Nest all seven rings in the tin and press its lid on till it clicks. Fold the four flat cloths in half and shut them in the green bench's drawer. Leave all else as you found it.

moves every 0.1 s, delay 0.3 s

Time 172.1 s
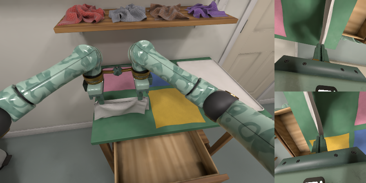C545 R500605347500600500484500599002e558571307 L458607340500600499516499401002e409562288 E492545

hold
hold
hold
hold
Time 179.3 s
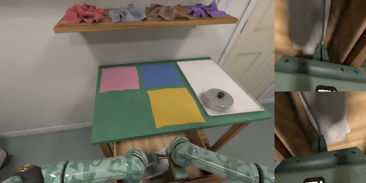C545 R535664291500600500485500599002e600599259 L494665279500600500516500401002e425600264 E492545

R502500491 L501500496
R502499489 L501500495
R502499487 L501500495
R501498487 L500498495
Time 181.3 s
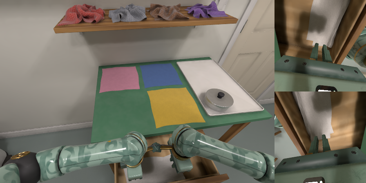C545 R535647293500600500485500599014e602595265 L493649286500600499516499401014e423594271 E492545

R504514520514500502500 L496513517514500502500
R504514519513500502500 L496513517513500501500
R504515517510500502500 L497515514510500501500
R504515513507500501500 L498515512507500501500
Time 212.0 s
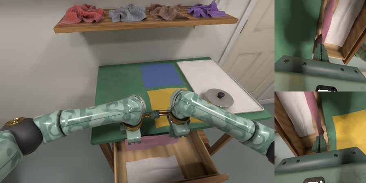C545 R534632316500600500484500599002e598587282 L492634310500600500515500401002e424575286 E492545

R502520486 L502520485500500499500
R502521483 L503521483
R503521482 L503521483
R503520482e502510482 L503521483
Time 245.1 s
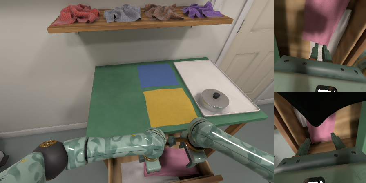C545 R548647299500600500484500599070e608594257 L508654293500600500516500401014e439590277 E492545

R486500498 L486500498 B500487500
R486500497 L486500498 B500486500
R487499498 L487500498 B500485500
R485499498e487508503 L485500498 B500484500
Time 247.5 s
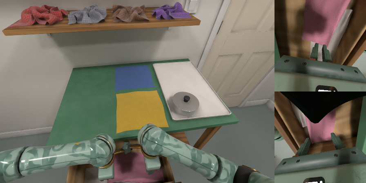C545 R508647294500600500484500599070e574608267 L468654287500600500516500401014e400586267 E492545

R487500498 L486500498 B500486500
R487500498 L487500498 B500487500
R487499498 L487500498 B500487500
R488499498 L488500498 B500488500
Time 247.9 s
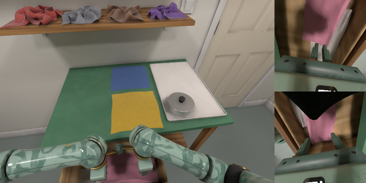C545 R501648293500600500484500599070e569608268 L462654286500600500516500401014e394585264 E492545

R489500498 L489499498 B500489500
R489500498 L489500499 B500490500
R490499498 L490500499 B500490500
R492499499e491501498 L491500499 B500491500
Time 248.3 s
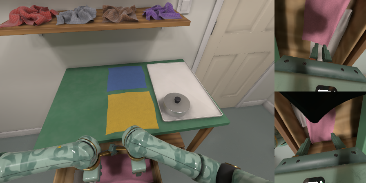C545 R496647292500600500484500599070e563609269 L456654285500600500516500401014e390583261 E492545

R493500499 L493499499 B500492500
R493500498 L493499498 B500492500
R493499498 L493500498 B500493500
R495499499 L495500499 B500495500
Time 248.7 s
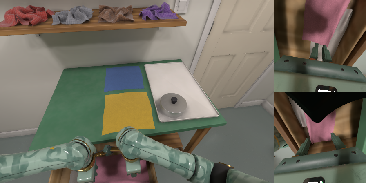C545 R492647291500600500484500599070e559609269 L452654285500600500516500401014e387582259 E492545

R495500500 L496500500 B500496500
R496500500 L496500499 B500496500
R498500499 L497499499 B500497500
R499499499
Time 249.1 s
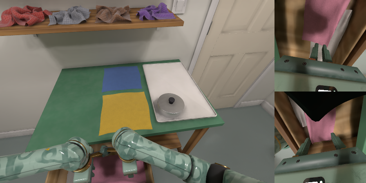C545 R489647291500600500484500599070e557609269 L449654284500600500516500401014e385581257 E492545

L499500500
hold
R500500500
hold
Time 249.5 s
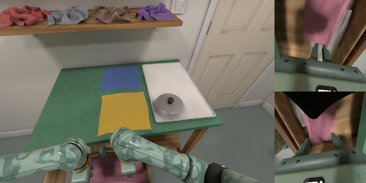C545 R488647291500600500484500599070e555609269 L448654284500600500516500401014e384580257 E492545

hold
R501492502500500500495 L501487502500500500508
R503485504500500500490 L502475505500500500516
R504482505e504492515 L503470506
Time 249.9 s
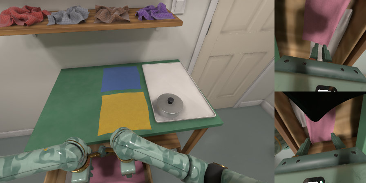C545 R488647291500600500484500599070e556609269 L448654284500600500516500401014e384580256 E492545

R504482507500500500497e507487525 L503471506500500501512
R504479511e509480534 L504473511
R506478516499500500497e510475537 L505476516500500500512
R506477518e509474534 L505477518
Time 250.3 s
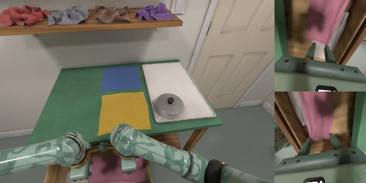C545 R489643292500600501484499599060e556607272 L448646286500600500516500401030e383577259 E492545

R506477519e509473532 L505477518
R506481522 L505481521
R506486525 L506486525
R506488527 L506488526
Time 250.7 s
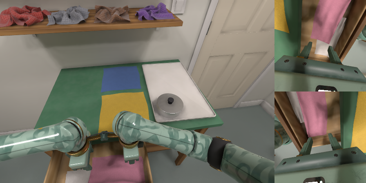C545 R490635297500600500484500599054e560598287 L450636291500600500516500401054e384571265 E492545

R506489528 L506489527
R507493533 L506492534
R508497540e496496503 L506496541
R508498542e493497502 L506498543
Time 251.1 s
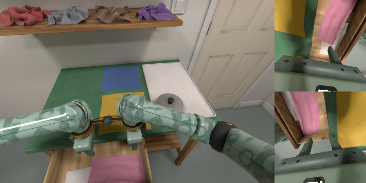C545 R493626309500600500484500599054e563590295 L453628302500600500516500401054e388567272 E492545

R507498542501500500500e491496504 L506498543
R508498543 L507498544
R508499542 L507499544
R508498543 L506498544
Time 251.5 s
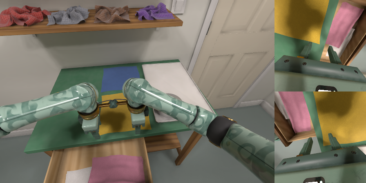C545 R496625325500600499484501599054e561587297 L455626319500600499516499401054e396566279 E492545

R507499541 L505499542
R503500532 L502500533
R499502522 L499503522
R497503518 L497504517
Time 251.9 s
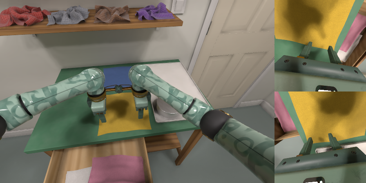C545 R500624344500600499484501599054e556583300 L458625338500600499516499401054e408564286 E492545

R497504515 L498504515
R498502510 L499502510
hold
hold
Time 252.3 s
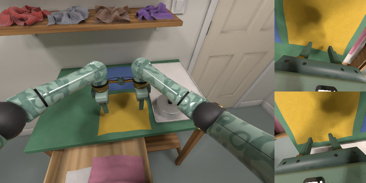C545 R500625355500600499484501599054e550578303 L458626349500600499516499401054e418564290 E492545

hold
R500508500 L500507500
R500515501 L500515501
R500518501 L500518501
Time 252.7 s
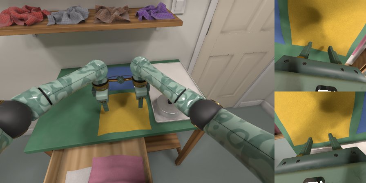C545 R499625358500600500484500599054e548577304 L457627352500600500516500401054e420564291 E492545

R500517501 L500516501
R500513501 L500512500
R500508500 L500509499
R500506499 L500507499
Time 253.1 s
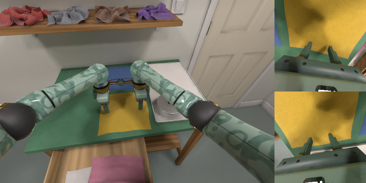C545 R499630358500600500484500599054e547578303 L457632352500600500516500401054e422566290 E492545

R500505500 L500505500
R500504500 L500504500
hold
hold
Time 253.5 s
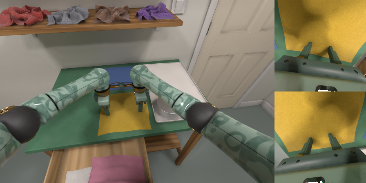C545 R499635358500600500484500599054e546578302 L457636352500600500516500401054e424568290 E492545

R501504500500500500492 L500504500500500500490
L500504500500500500490
hold
hold
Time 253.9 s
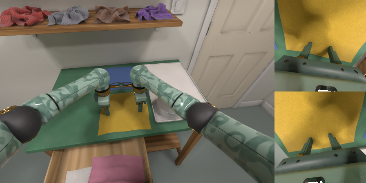C545 R499635359500600501484499599053e546578303 L457636353500600500516500401054e424568291 E492545

R500504500499500500494 L500504500500500500495
hold
hold
hold
R501504499499500500493 L500504500500500500492
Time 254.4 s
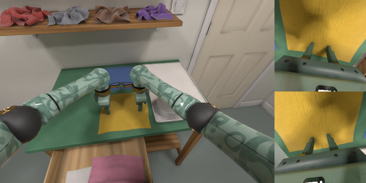C545 R499635359500600500484500599041e545578303 L457636353500600500516500401042e424568291 E492545

hold
hold
hold
R501504499500501500493 L499504500500500500493
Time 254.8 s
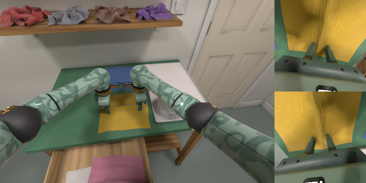C545 R499635359500600500484500599035e546578303 L457636353500600500516500401035e424568291 E492545

hold
R501504500499500500500
hold
hold
hold
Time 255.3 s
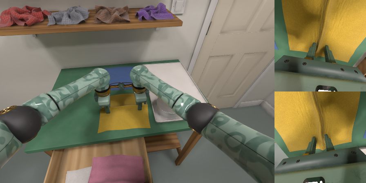C545 R499635359500600501484499599028e546579303 L457636353500600500516500401029e424568291 E492545

R500500501500500500503 L500500501
hold
L500501500500500500503
hold
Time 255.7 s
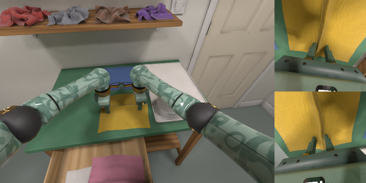C545 R499635359500600500484500599029e546578303 L457636353500600500516500401029e424568291 E492545

hold
R500503499 L500502500
R500504499499500500506 L500504500500500500507
R500505499
hold
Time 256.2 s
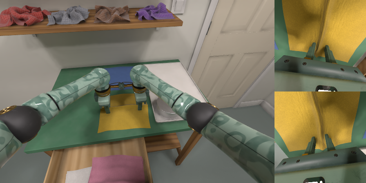C545 R499635359500600500484500599031e546578303 L457636353500600500516500401031e424568290 E492545

hold
R500505500500500500508 L500504499500500499507
hold
R501504500499500500507 L500504499500500500507
